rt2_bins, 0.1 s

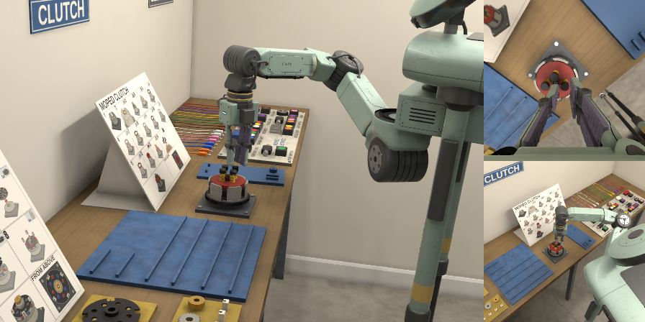R 608 81 947, 0 0 -100, -49 -87 0, 20. Base. Camera -13 1371 1426, 40 -86 -32, -89 -44 6

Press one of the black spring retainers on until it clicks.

0 128 128 128 128 128 128 213 128 128 128
